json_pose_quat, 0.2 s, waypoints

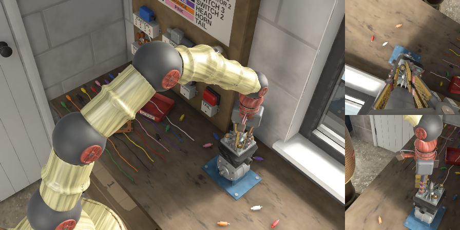R 566 -379 258, 1 0 -100, 4 100 0, 20. Base. Camera -320 -410 1306, 65 21 -73, 32 -95 2
{"arm": {"position": [0.566, -0.379, 0.258], "rotation": [0.004, 0.018, 1.000, -0.002], "gripper": 0.020}, "base": [0.000, 0.000, 0.000]}

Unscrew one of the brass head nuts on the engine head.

{"arm": {"position": [0.567, -0.379, 0.257], "rotation": [0.003, 0.268, 0.964, 0.002]}, "base": [0.001, 0.001, 0.000]}
